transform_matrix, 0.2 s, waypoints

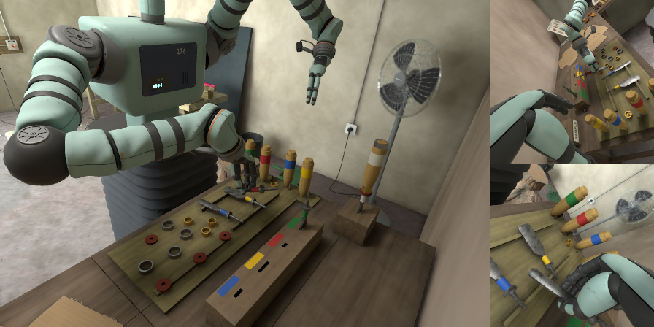R 422 -41 105, 25 -6 -97, -7 99 -8, 8, tips 12 29 104, 20 50 105, 5 50 105. L 411 268 278, 0 0 -100, -42 91 0, 81, tips 13 10 103, 20 -89 104, 5 -89 105. Base. Camera 771 -494 491, -54 69 -48, 77 64 5
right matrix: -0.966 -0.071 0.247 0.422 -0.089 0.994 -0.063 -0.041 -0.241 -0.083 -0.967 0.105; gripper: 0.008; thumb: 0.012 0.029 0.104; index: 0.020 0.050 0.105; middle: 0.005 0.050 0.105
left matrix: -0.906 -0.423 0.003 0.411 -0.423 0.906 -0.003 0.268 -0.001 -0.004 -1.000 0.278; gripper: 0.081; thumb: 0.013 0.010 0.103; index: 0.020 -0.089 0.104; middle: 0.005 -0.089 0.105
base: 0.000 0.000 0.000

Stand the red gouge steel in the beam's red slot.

right matrix: -0.873 -0.070 0.482 0.456 -0.124 0.989 -0.081 -0.051 -0.471 -0.130 -0.873 0.119; gripper: 0.000; thumb: 0.014 0.045 0.099; index: 0.018 0.042 0.103; middle: 0.005 0.042 0.102
